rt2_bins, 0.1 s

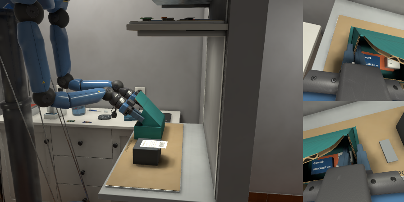R 544 -64 127, 80 -17 -57, -22 -98 -3, 18. L 583 134 129, 81 -16 -57, -17 -98 3, 6. Base. Camera 522 -1387 562, 5 97 -25, 100 -6 0

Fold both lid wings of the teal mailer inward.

0 127 128 129 127 128 129 205 128 128 128 128 128 128 254 128 128 128
